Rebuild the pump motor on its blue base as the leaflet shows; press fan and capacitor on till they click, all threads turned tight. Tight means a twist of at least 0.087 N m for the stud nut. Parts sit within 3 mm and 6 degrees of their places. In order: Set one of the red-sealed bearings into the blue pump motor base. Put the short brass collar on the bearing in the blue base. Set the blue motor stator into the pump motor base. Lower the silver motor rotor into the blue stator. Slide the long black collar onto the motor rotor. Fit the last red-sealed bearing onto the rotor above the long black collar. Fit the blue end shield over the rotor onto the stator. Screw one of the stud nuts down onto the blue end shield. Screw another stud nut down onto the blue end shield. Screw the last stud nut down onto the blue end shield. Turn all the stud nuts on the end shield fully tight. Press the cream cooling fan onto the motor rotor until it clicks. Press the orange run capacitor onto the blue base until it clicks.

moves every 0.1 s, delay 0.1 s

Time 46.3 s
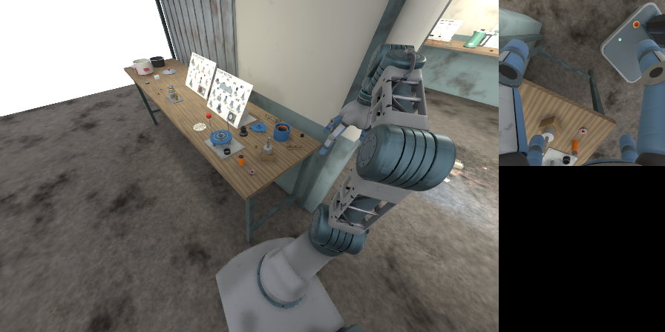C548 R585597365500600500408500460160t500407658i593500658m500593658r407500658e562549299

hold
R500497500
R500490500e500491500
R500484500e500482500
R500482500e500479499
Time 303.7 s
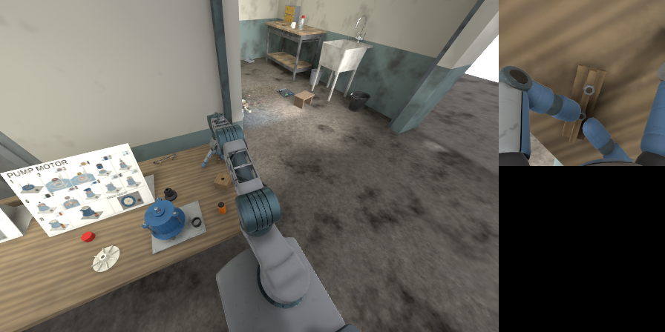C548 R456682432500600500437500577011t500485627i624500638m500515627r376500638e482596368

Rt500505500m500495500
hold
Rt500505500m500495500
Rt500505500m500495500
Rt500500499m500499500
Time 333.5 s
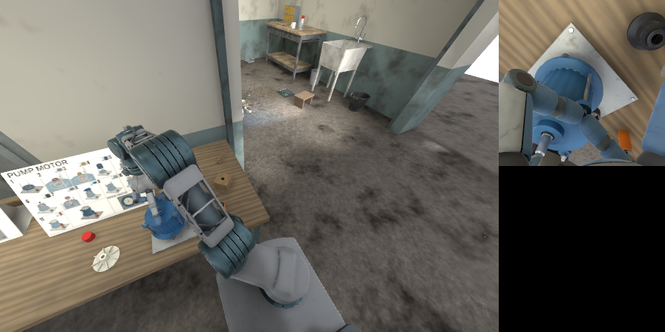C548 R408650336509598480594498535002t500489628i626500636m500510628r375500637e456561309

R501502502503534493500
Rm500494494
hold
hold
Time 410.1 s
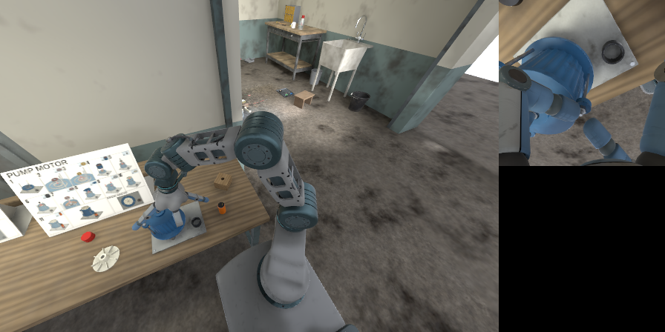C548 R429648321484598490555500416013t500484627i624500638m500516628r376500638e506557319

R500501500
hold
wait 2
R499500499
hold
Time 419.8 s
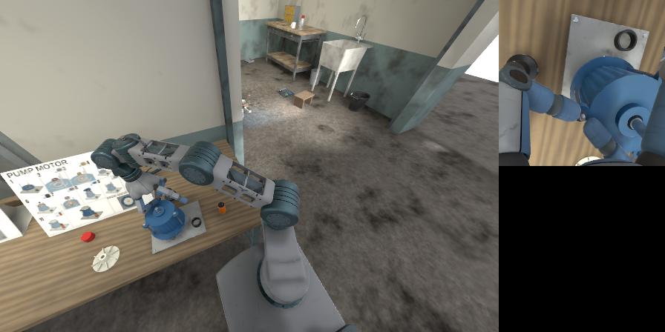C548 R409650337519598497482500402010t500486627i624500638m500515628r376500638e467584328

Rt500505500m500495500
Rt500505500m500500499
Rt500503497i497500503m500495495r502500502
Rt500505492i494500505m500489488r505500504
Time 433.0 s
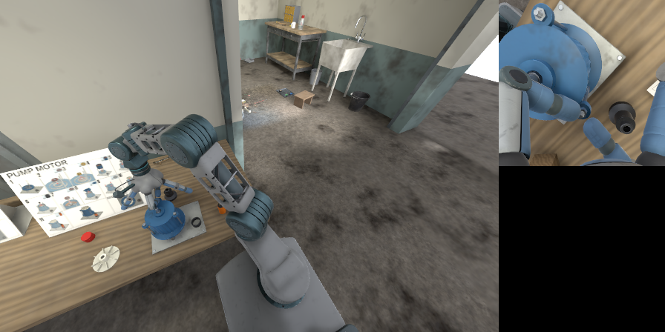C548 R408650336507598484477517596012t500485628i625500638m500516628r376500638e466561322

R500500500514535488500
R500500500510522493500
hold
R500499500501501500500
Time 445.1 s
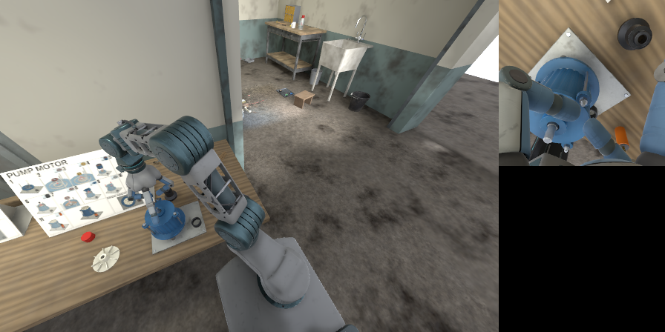C548 R408642336504599491590500543012t500485628i624500638m500516627r376500638e466557315

R500490487507466504500
R498495484503456501500
R498495482501452499500
R499495480501451498500
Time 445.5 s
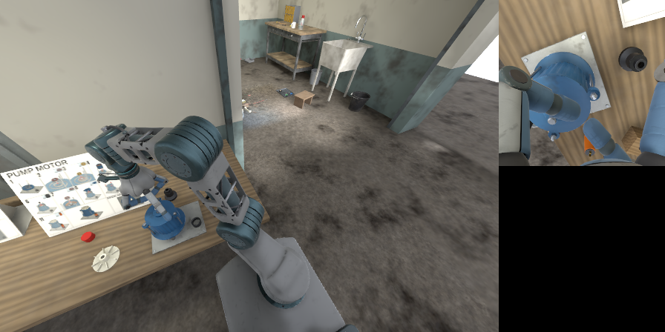C548 R407638331500600501559499581012t500485628i624500638m500516627r376500638e473553308

R498495481500451498500
R498496481500451498500
R499497481500452498500
R499499481500452498500
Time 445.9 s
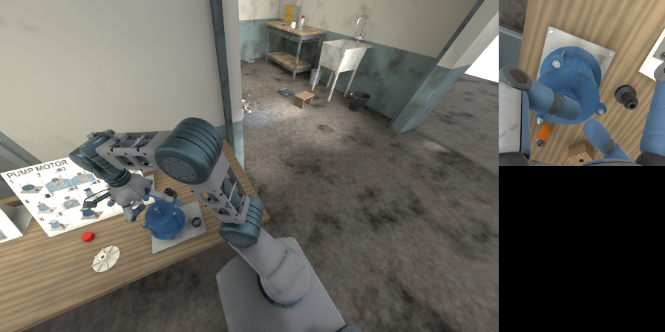C548 R407636323502600502491498600012t500485628i624500638m500516627r376500638e473552306

R499502481499451498500
R499505481499451498500
R499507482500452498500
R499510484500452498500
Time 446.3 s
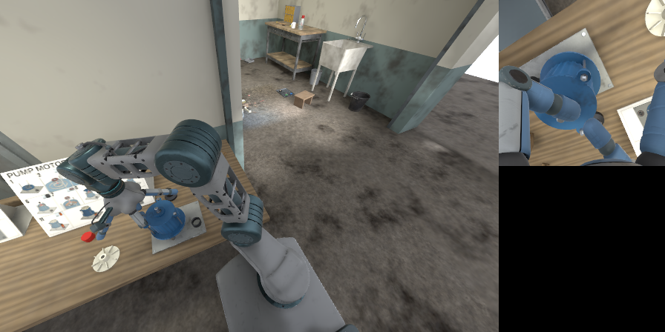C548 R406637315502600503428499570012t500485628i624500638m500516627r376500638e474552304

R500511487499456498500
R500508492499472498500
hold
hold
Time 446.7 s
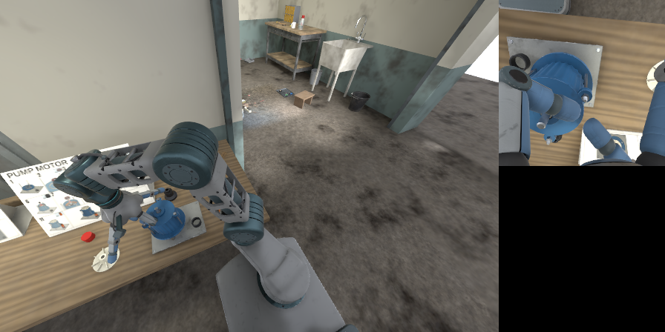C548 R406641310503600504403502526012t500485628i624500638m500516627r376500638e472553303

hold
R500499500500500500500
hold
R500500500
R500504500503499500500
R499511500509497499500
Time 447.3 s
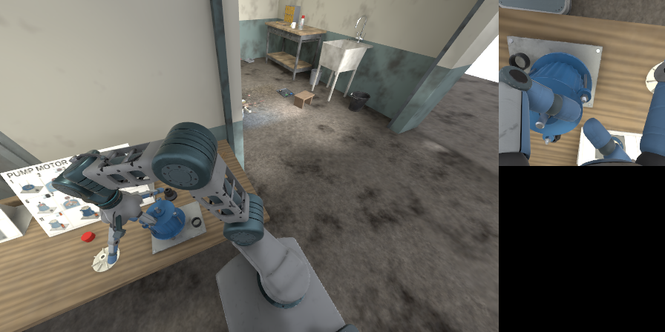C548 R406641310503600504403502525012t500485628i624500638m500516627r376500638e472553303

R498515499511495499500
R499515500509496499500
R500514501506498500500
R500512500
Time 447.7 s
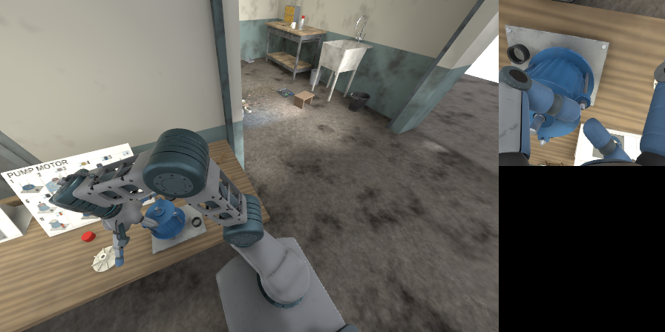C548 R406646311504599516402501520012t500485628i624500638m500516627r376500638e469554299

R500509499
R501505500
hold
hold
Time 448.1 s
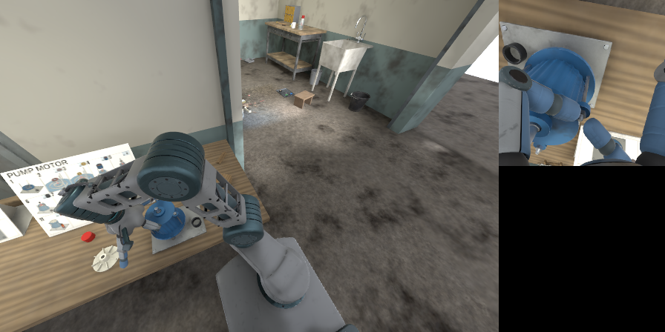C548 R406650310504598519402500520012t500485628i624500638m500516627r376500638e467555298

hold
R500499501
hold
hold
hold
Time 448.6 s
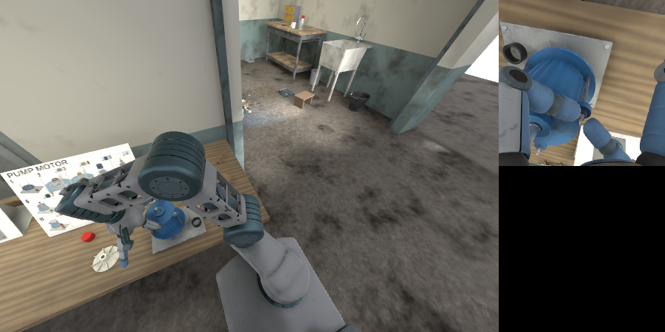C548 R406650311504598519402500520012t500485628i624500638m500516627r376500638e468555298

Rt500505500m500495500
hold
Rt500505500m500495500
Rt500505500m500495500
Rt500505500m500501500
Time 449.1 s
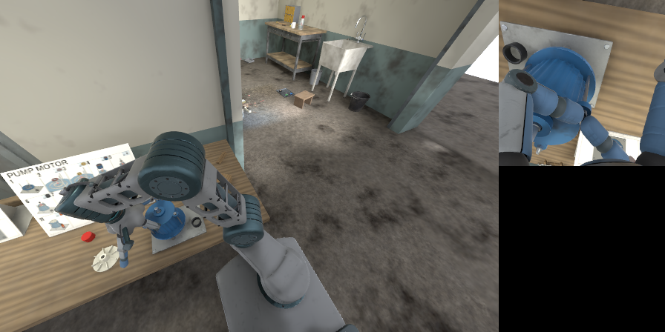C548 R406650311504598519402500520002t500490628i624500638m500511628r376500638e468555298

R500500500t500503496i498500502m500495495r502500502
Rt500506492i495500504m500489488r505500504
Rt500508490i493500506m500484484r507500506
Ri493500506m500486485r507500506
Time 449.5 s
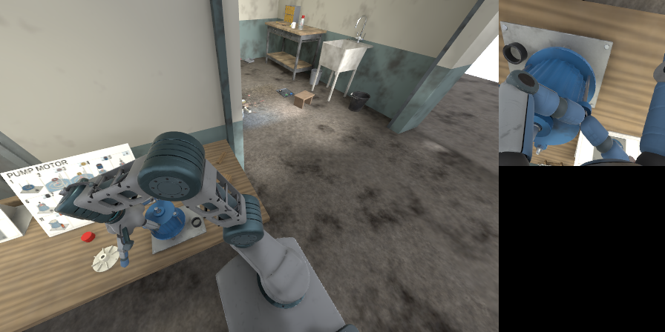C548 R406650311504598519402500520002t500490628i621500641m500511627r379500641e468555298

Ri493500505m500485486r507500505
Ri493500505r507500505
Ri493500505r507500505
Rt500509490i493500505r507500505
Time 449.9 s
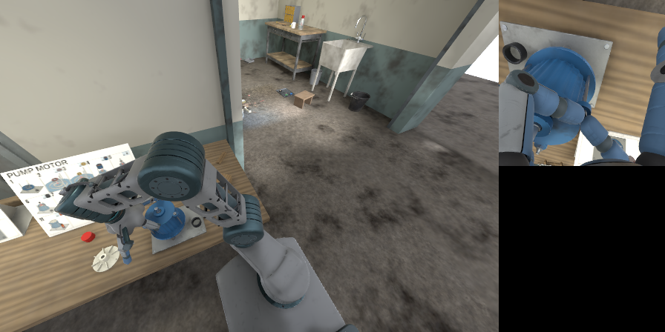C548 R406650311503598519402500520002t500490628i613500647m500511628r387500647e467555298

Rt500509491i507500494r493500494
Ri508500493r491500493
Ri509500493
Ri511500491r490500492
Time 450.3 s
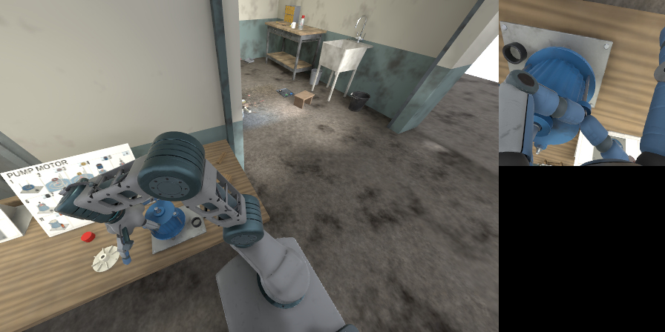C548 R405650311503598519402500520002t500490628i616500644m500511628r383500644e467555298

Ri509500492r491500492
hold
hold
hold
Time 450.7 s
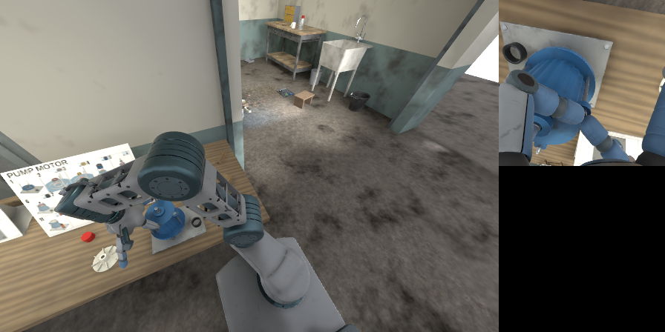C548 R406650311503598519402500520002t500490628i625500637m500511628r374500636e467555298

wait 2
R500500500500509500500
R500500500500519500500
R500500500500524500500
R500500500500523500500
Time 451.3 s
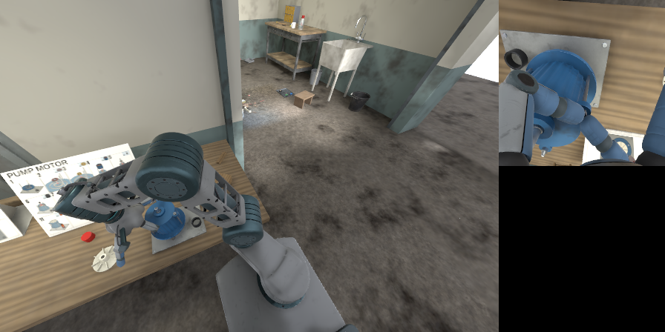C548 R406650311506598518405500532002t500490628i624500637m500511628r374500636e466555298

R500500500500519500500
R500500500500515500500r497500497
R500500500500513500500
R501501500500513500500t500507493
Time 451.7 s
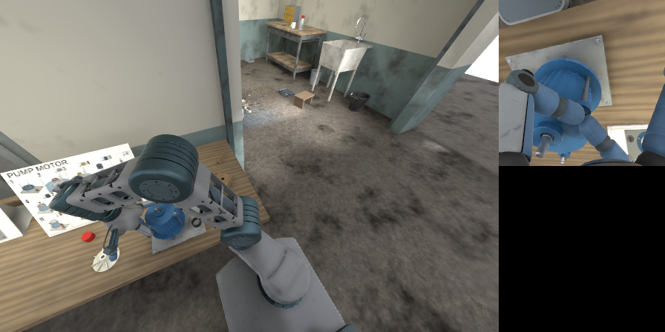C548 R406649311511598516418500557000t500492626i624500637m500509626r373500635e464556298

R501501500500512500500
R501501500500512500500
R501501500500513500500t500507494
R501501500500513500500m500487487
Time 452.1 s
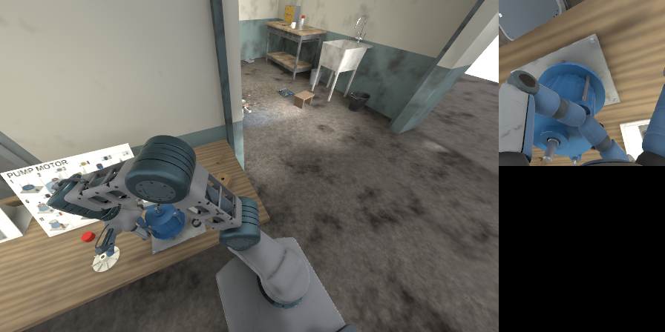C548 R406649310514598514430500571000t500492626i624500637m500509626r371500633e462556298

R501501500500512500500
R501501500500511500500e499502505
R502501500500507500500
hold
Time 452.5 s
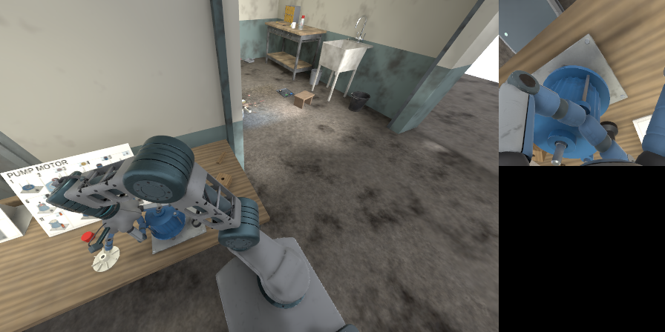C548 R406649310516598511444500583000t500492626i624500637m500509626r371500633e461557299

hold
Rt500505495i501500499m500490490
Rt500502499m500496497
Rt500499500i500500499m500501500
Rt500496500i500500499m500503500
Rt500494500i501500499m500506500
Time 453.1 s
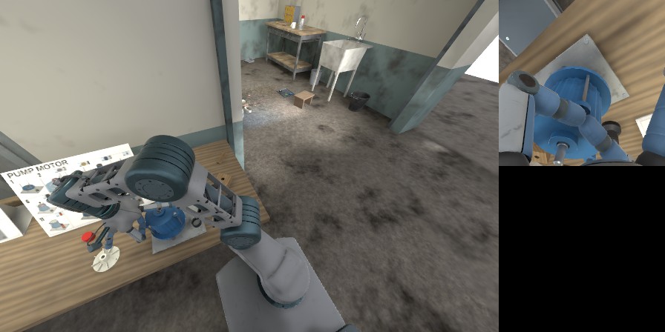C548 R406650310516598511446500584000t500492626i624500638m500509626r371500633e461557299

R501500500500500500500t500494501i502500499m500507501r502500502
Ri503500498m500507502r503500504
Rm500502501r504500504
Rm500500501
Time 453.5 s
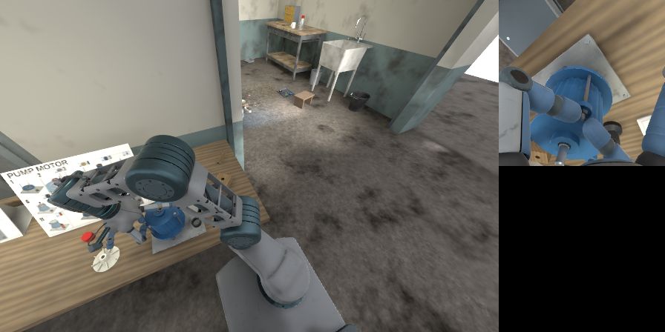C548 R406650310516598511446500584011t500485627i623500638m500516627r372500635e461557299

Rr502500502
hold
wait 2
R500500500499498500500
R500501501498485499500
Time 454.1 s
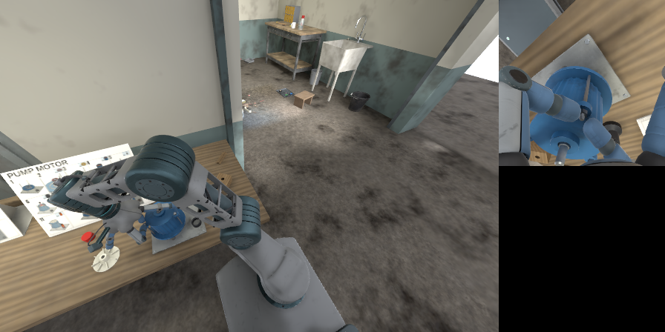C548 R406650310516598510446500584012t500485627i624500638m500516627r376500638e461557299

R500501501497472498500
R500500500498465499500
R500500500499464500500
R500500500501463502500
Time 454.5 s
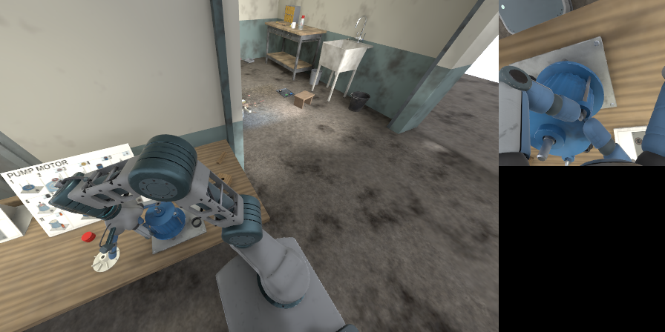C548 R406650310513598513417503556012t500485627i624500638m500516627r376500638e462557299

R500500500502465503500
R500500500502478502500
R500499500501492501500
hold
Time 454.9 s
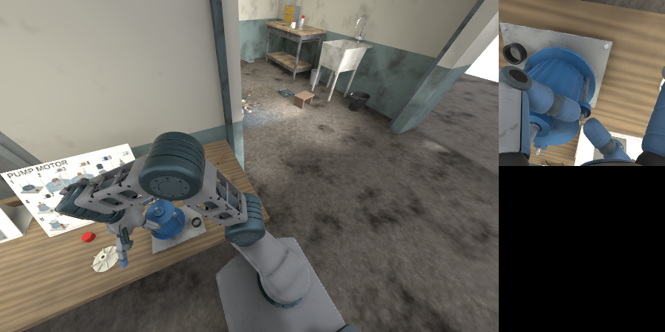C548 R405650311504598519402500520012t500485627i624500638m500516627r376500638e467555299

hold
R501500500
R501501500
hold
hold
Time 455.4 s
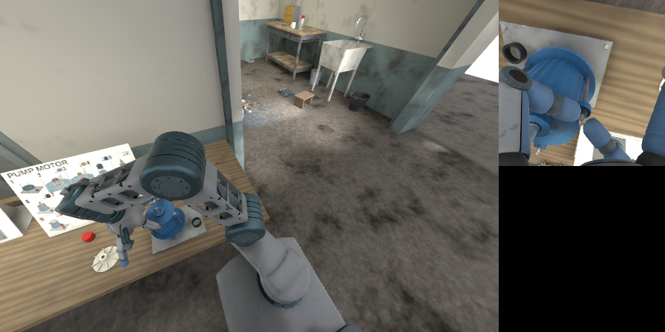C548 R406650311504598519402500520012t500485627i624500638m500516627r376500638e468555299

hold
Rt500505500m500495500
hold
Rt500505500m500495500
Rt500505500m500495500
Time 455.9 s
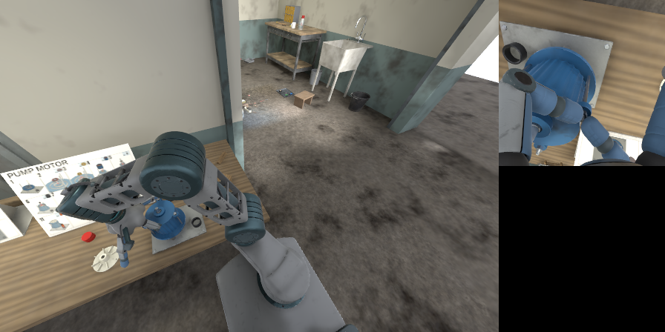C548 R406650311504598519402500520004t500489627i624500638m500512628r376500638e468555299

Rt500505500m500500499
Rt500503497i499500501m500495495r502500502
Rt500505492i497500503m500489488r505500504
Rt500508490i495500505m500484484r507500506
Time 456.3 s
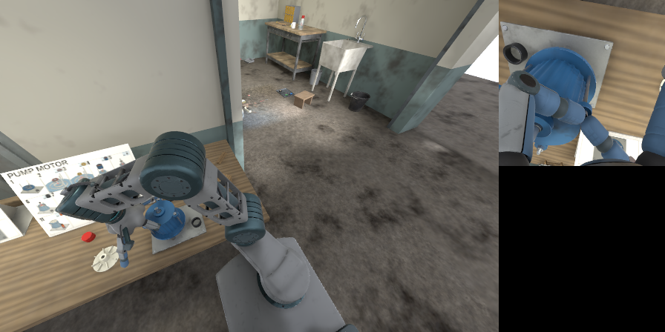C548 R406650311503598519402500520002t500491628i623500638m500512628r376500639e468555299

Ri493500505m500485485r507500506
Ri493500505r507500505
Ri493500505r507500505
Ri493500505r507500505
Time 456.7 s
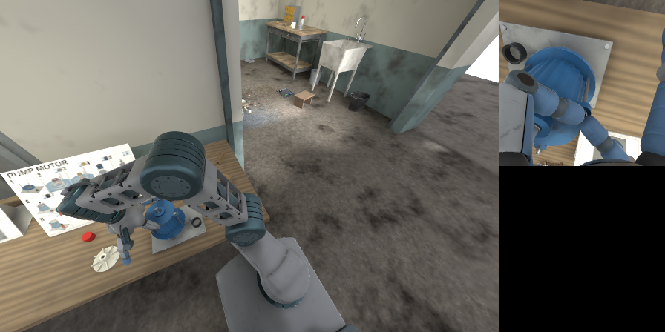C548 R406650311504598519402500520002t500490627i616500644m500511627r385500646e468555299

Ri493500505r507500505
Rt500509492i508500494r493500494
Ri512500490r491500493
Ri512500490
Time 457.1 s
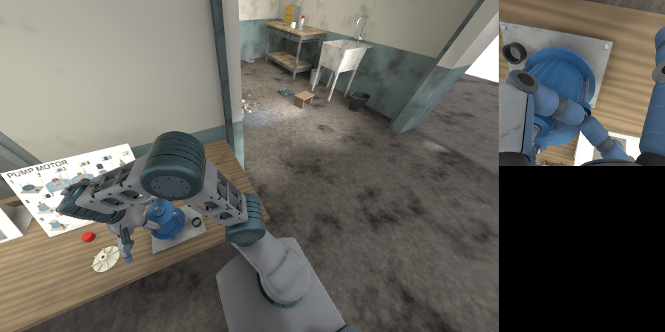C548 R406650311504598519402500520002t500490627i614500646m500511627r387500647e468555299

Ri509500492r490500491
Rr492500492
hold
Rr497500497
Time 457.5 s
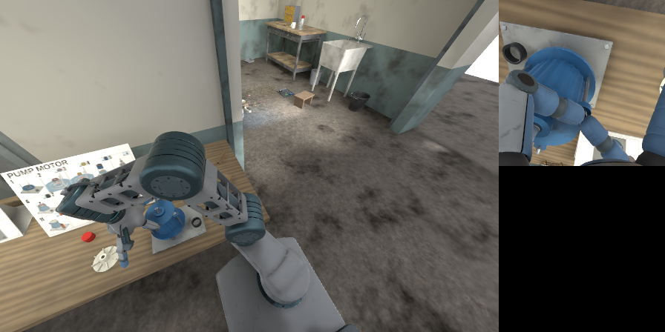C548 R406650311504598519402500520002t500490627i625500637m500511628r377500638e468555299

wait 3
R500500500500509500500
R500500500500518500500
R500500500500522500500
R500500500500522500500
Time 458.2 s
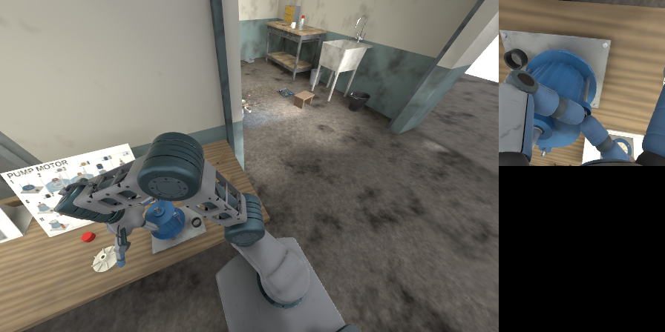C548 R406650311506598518405500532002t500490628i625500636m500511628r377500638e466556299

R500500500500519500500
R501500500500515500500
R501500500500513500500
R501500500500512500500
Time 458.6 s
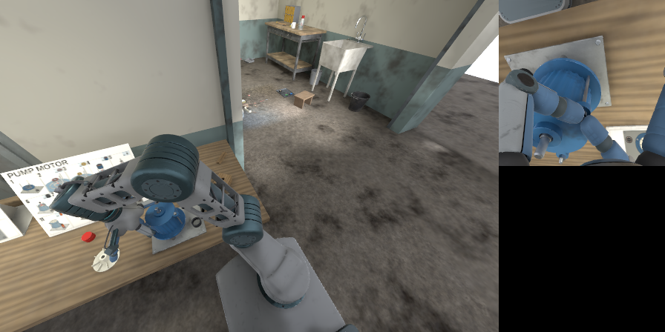C548 R406650310511598516417500556003t500490629i625500636m500511628r377500638e464556299

R501500500500512500500
R501500500500511500500
R501500500500507500500
R501500500500503500500
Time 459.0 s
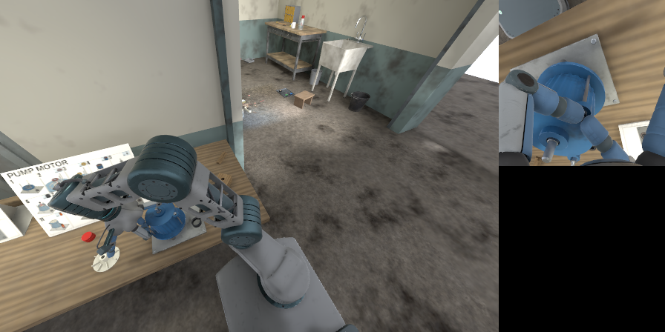C548 R406650310513598514428500569003t500490629i625500636m500511628r377500638e462557299

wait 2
Rt500505496m500492493r499500499
Rt500500499i499500500m500500501r499500500
Rt500498500i499500500m500502500r499500500
Rt500495500i501500499m500505500r501500500
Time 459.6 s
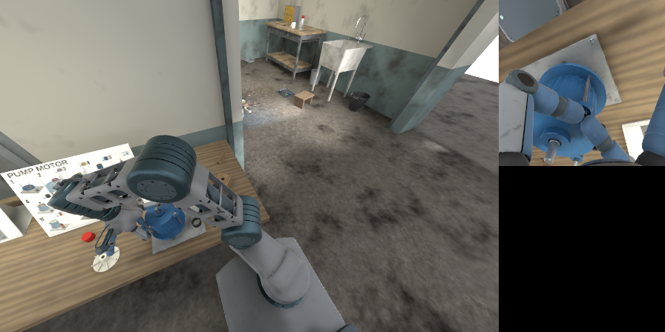C548 R406650310514598513430500571003t500490629i624500637m500512628r376500637e462557299

Rt500495500
Rt500496500i504500497r501500500
Ri502500499m500501499
Rt500500499r499500500
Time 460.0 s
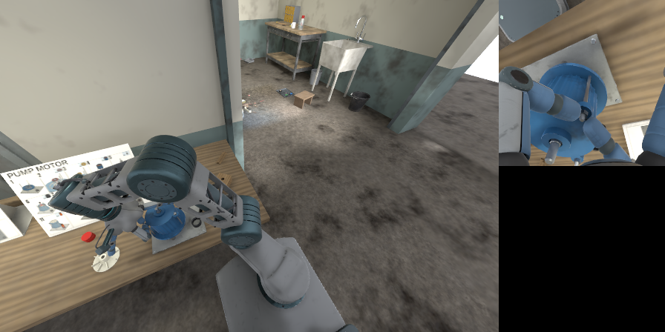C548 R406650310514598513430500571012t500485628i624500637m500516628r378500639e462557299

Ri499500501m500499499r500500501
Rr500500501
Ri499500501r499500499
hold
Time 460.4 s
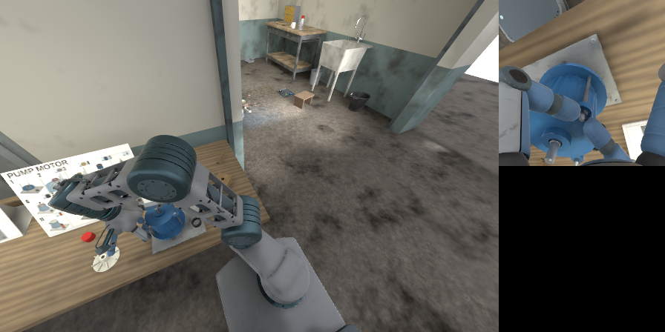C548 R406650310514598513430500571012t500484628i624500638m500516628r377500639e462557299

hold
R500492500
R500482500499500502500
R500474501492500508500
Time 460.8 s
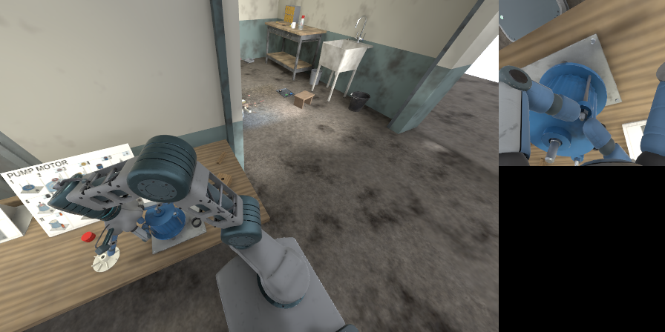C548 R406649310514598513430500571012t500485628i624500638m500515627r376500638e463557299

R504471503487500513500
R520470511489501512500
R536475517495501507500
R545490520499501503500
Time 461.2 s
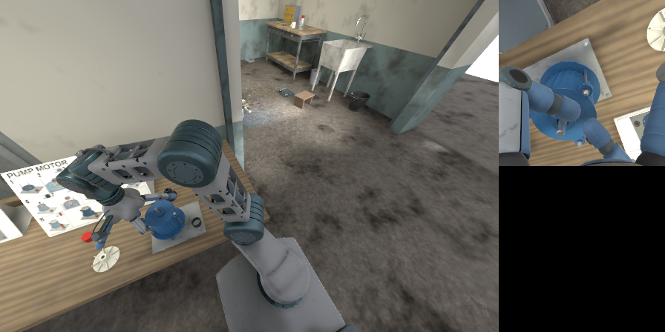C548 R408638312500600501430499571012t500485628i624500638m500515627r376500638e477552305

R546506520500501502500
R537516515500501502500
R525518510
R513512505
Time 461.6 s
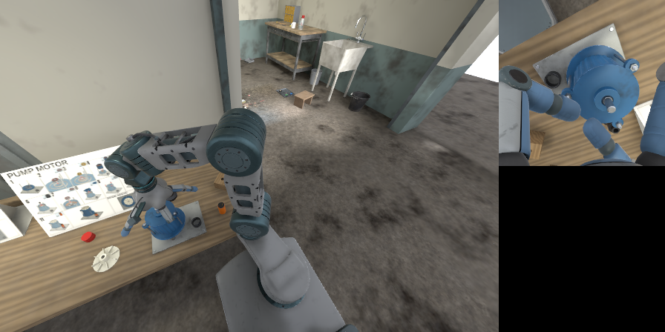C548 R426638319495600501431496572012t500485627i624500638m500515627r376500638e496549308

R504505501
hold
R500500500
hold
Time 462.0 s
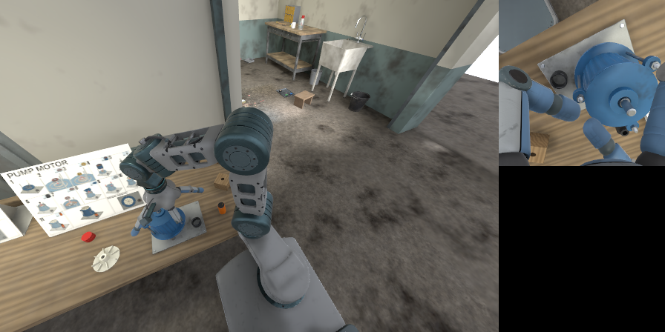C548 R429641321495600501431496572012t500485627i624500638m500515627r376500638e498549309

hold
R500507501494498504500
R500514501489496507500
R501516501489496506500
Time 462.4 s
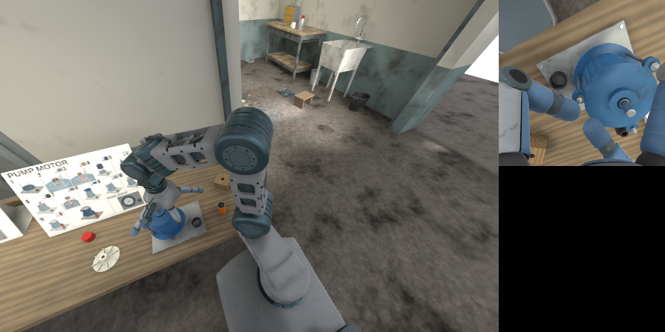C548 R429642321493600498430497572012t500485627i624500638m500515627r376500638e499549310

R500514500493498504500
R500513499496499502500
R501511500
R501507501
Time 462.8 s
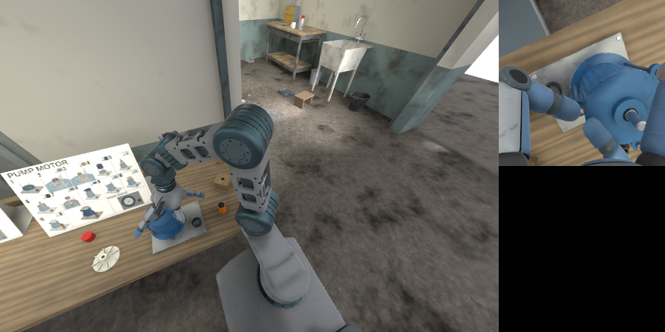C548 R429648321487598486428500569012t500485627i624500638m500515627r376500638e498549313

hold
hold
hold
Rt500505500m500495500
hold
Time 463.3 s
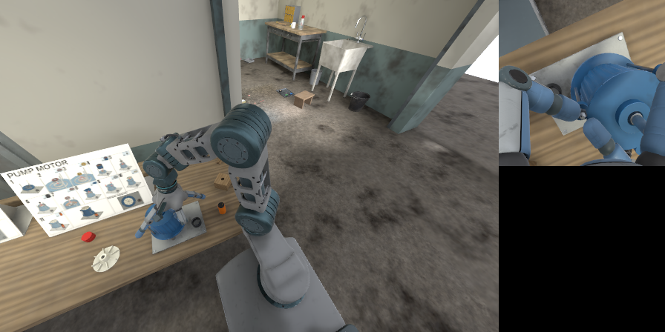C548 R429650321487598486428500569012t500485627i624500638m500515627r376500638e497549313

Rt500505500m500495500
Rt500505500m500495500
Rt500500499m500499500
Rt500503496i497500502m500495494r502500502
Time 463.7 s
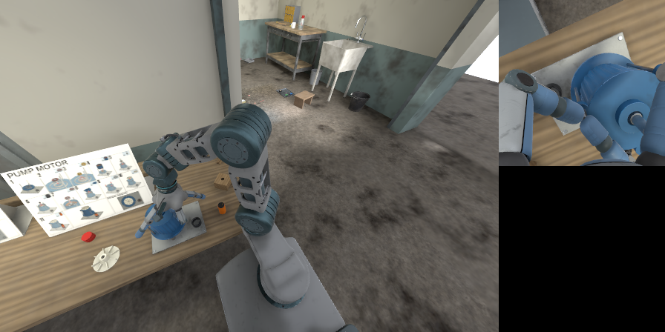C548 R429650321487598486428500569002t500490628i624500638m500511628r376500638e497549313

Rt500506492i494500505m500489488r504500504
Rt500509491i493500506m500486485r507500506
Ri493500505r507500505
Ri493500505r507500505
